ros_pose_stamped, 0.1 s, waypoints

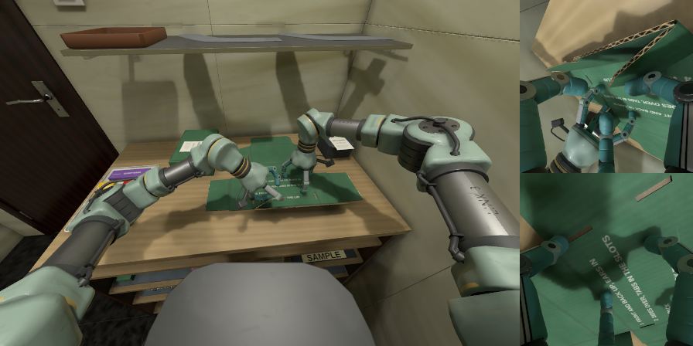R 597 -155 17, -1 1 -100, -57 82 1, 97, tips 0 -57 147, 49 29 147, -49 28 147. L 478 -53 72, 6 -66 -75, -6 75 -66, 47, tips 0 31 133, 28 -15 133, -27 -16 133. Base. Head 0 43. Camera 106 0 514, 73 0 -68, 0 -100 0
right_pose: {position: {x: 0.5974, y: -0.1545, z: 0.0173}, orientation: {x: 0.300, y: -0.954, z: -0.006, w: 0.001}}
right_gripper: {position: 0.0973}
right_thumb: {thumb_x: 0.0000, thumb_y: -0.0566, thumb_z: 0.1467}
right_index: {index_x: 0.0492, index_y: 0.0286, index_z: 0.1468}
right_middle: {middle_x: -0.0487, middle_y: 0.0285, middle_z: 0.1468}
left_pose: {position: {x: 0.4780, y: -0.0532, z: 0.0719}, orientation: {x: -0.040, y: 0.935, z: -0.352, w: 0.018}}
left_gripper: {position: 0.0467}
left_thumb: {thumb_x: 0.0000, thumb_y: 0.0310, thumb_z: 0.1326}
left_index: {index_x: 0.0276, index_y: -0.0153, index_z: 0.1328}
left_middle: {middle_x: -0.0273, middle_y: -0.0157, middle_z: 0.1325}
base: {forward: 0.0000, left: 0.0000, turn_left: 0.000}
head: {pan: 0.001, tilt: 0.751}

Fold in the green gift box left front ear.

right_pose: {position: {x: 0.5965, y: -0.1543, z: 0.0045}, orientation: {x: 0.299, y: -0.954, z: 0.001, w: 0.000}}
right_gripper: {position: 0.1001}
right_thumb: {thumb_x: 0.0000, thumb_y: -0.0570, thumb_z: 0.1462}
right_index: {index_x: 0.0476, index_y: 0.0312, index_z: 0.1479}
right_middle: {middle_x: -0.0524, middle_y: 0.0302, middle_z: 0.1477}
left_pose: {position: {x: 0.5169, y: -0.0052, z: 0.1036}, orientation: {x: -0.042, y: 0.961, z: -0.275, w: 0.011}}
left_gripper: {position: 0.0463}
left_thumb: {thumb_x: 0.0000, thumb_y: 0.0320, thumb_z: 0.1331}
left_index: {index_x: 0.0269, index_y: -0.0150, index_z: 0.1327}
left_middle: {middle_x: -0.0278, middle_y: -0.0160, middle_z: 0.1320}
base: {forward: 0.0006, left: 0.0002, turn_left: -0.001}
head: {pan: -0.006, tilt: 0.751}
